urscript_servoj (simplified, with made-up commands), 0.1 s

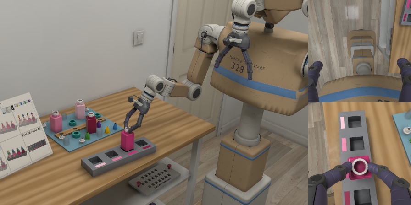R joints 6 6 2 110 6 -84 97, 460 -356 150, 53 -13 -84, -25 -97 -1, 23, tips 0 -19 146, 0 20 146. L joints 153 -6 -108 88 -64 64 -80, 284 19 509, 0 0 -100, 0 -100 0, 126, tips 0 75 146, 0 -74 147. Torso joints 684. Base. Camera 1433 673 973, -67 -61 -44, -70 71 7
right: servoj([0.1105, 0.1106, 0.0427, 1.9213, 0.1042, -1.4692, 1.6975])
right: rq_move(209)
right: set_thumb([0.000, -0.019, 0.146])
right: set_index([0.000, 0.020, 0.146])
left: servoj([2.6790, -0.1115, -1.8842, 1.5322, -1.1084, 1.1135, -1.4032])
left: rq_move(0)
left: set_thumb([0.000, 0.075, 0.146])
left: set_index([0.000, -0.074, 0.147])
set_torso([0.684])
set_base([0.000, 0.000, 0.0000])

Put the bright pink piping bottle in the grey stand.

right: servoj([0.1052, 0.1095, 0.0413, 1.9064, 0.1056, -1.4489, 1.6971])
right: rq_move(239)
right: set_thumb([0.000, -0.009, 0.142])
right: set_index([0.000, 0.004, 0.140])
set_base([0.000, 0.000, -0.0003])
